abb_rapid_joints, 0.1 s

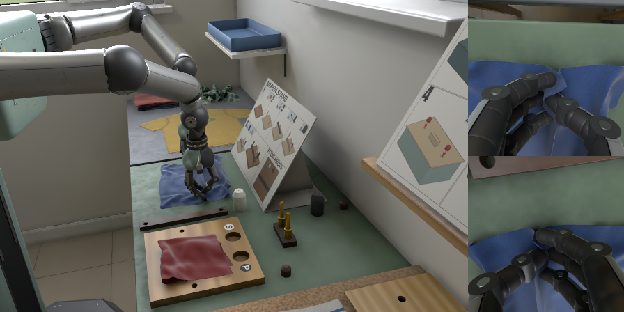R joints 91 -2 -118 73 -64 9 -23, 538 38 30, -1 0 -100, -99 -17 1, 0, tips 0 -9 142, 23 0 144, 0 8 146, -23 -4 145. L joints 97 43 -124 101 -60 -1 -24, 505 267 29, 0 -1 -100, 99 16 0, 0, tips 0 8 144, 23 1 144, 0 -8 147, -23 3 145. Torso joints 733. Base. Camera 635 -1060 662, 0 90 -43, 100 -3 -6
T_ROB_R: MoveAbsJ [91.0,-2.2,-117.5,72.7,-63.5,9.1,-22.8], vmax, fine, tool0;
T_ROB_R: g_MoveTo 0.0;
T_ROB_R: Set_thumb [0.0,-8.8,142.3];
T_ROB_R: Set_index [23.0,-0.4,144.1];
T_ROB_R: Set_middle [0.0,8.5,146.2];
T_ROB_R: Set_ring [-23.0,-4.1,144.6];
T_ROB_L: MoveAbsJ [97.0,43.0,-124.4,101.4,-59.7,-0.6,-23.9], vmax, fine, tool0;
T_ROB_L: g_MoveTo 0.0;
T_ROB_L: Set_thumb [0.0,8.5,144.2];
T_ROB_L: Set_index [23.0,1.1,144.5];
T_ROB_L: Set_middle [0.0,-8.3,147.1];
T_ROB_L: Set_ring [-23.0,3.1,145.1];
Set_torso [733.4];
Set_base [0.0,0.0,0.0];

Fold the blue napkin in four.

T_ROB_R: MoveAbsJ [94.9,-0.7,-114.7,76.4,-66.7,10.7,-21.3], vmax, fine, tool0;
T_ROB_R: Set_thumb [0.0,-3.7,139.8];
T_ROB_R: Set_index [23.0,-0.2,144.5];
T_ROB_R: Set_middle [0.0,4.1,143.9];
T_ROB_R: Set_ring [-23.0,-5.8,143.8];
T_ROB_L: MoveAbsJ [101.4,44.5,-122.6,104.6,-64.0,1.7,-22.3], vmax, fine, tool0;
T_ROB_L: Set_thumb [0.0,-0.2,140.4];
T_ROB_L: Set_index [23.0,1.3,144.4];
T_ROB_L: Set_middle [0.0,-0.9,144.5];
T_ROB_L: Set_ring [-23.0,4.4,144.6];
Set_base [0.1,-0.1,0.0];
